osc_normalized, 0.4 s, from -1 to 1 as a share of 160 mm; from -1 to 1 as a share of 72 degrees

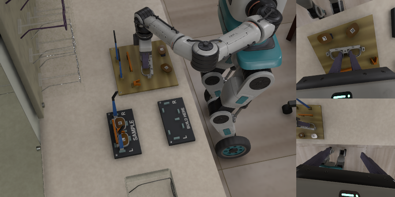R 389 -156 247, 0 0 -100, 0 -100 0, 128. L 486 170 16, 0 0 -100, 3 100 0, 29. Base. Camera 558 1235 1302, -4 -56 -83, -100 9 -1

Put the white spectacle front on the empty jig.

[0.000, 0.000, 0.000, 0.000, 0.000, 0.000, -1.00, 0.000, 0.012, 0.116, 0.000, 0.001, -0.021, 0.61, 0.000, 0.000, 0.000]
